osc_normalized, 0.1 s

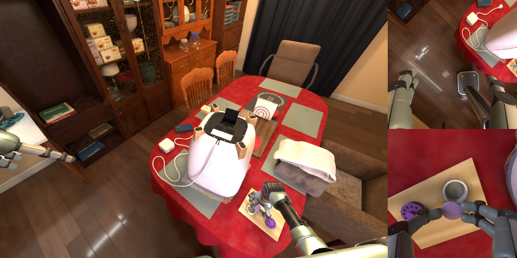R 354 -392 40, 0 0 -100, 94 34 0, 29, tips 0 -25 129, 12 21 130, -12 22 131. L 404 365 591, 24 -7 -97, -10 -99 5, 126, tips 0 75 145, 12 -74 147, -12 -74 147. Base. Camera 133 -10 929, 70 -9 -71, -13 -99 0

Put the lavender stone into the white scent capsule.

[0.008, 0.022, 0.001, 0.000, 0.001, 0.033, 0.77, 0.000, 0.000, 0.000, 0.000, 0.000, 0.000, 0.000, 0.000, 0.000, 0.000, 0.000, 0.000, 0.000, 0.000, 0.000, -1.00, 0.000, 0.000, 0.000, 0.000, 0.000, 0.000, 0.000, 0.000, 0.000, 0.000, 0.000, 0.000]
